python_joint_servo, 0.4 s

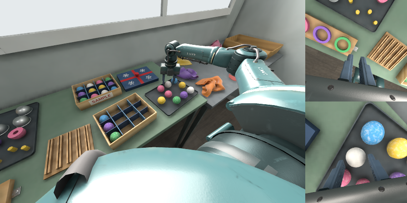R joints 84 57 -90 78 -92 85 -125, 516 -393 46, -1 -1 -100, -56 -83 1, 52. L joints 127 78 -107 112 -76 105 -126, 370 379 224, 0 0 -100, 33 -94 0, 15. Torso joints 409. Base. Head -29 48. Camera 98 -39 455, 58 -33 -74, -49 -87 0
right.servo_j([1.461, 1.001, -1.566, 1.365, -1.613, 1.488, -2.185])
right.gripper.move(0.052)
left.servo_j([2.216, 1.354, -1.871, 1.947, -1.318, 1.830, -2.200])
left.gripper.move(0.015)
torso.move(0.409)
base.move(0.000, 0.000, 0.000)
head.move(-0.514, 0.837)

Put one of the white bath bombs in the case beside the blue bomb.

right.servo_j([1.436, 0.997, -1.570, 1.359, -1.621, 1.457, -2.184])
head.move(-0.512, 0.837)
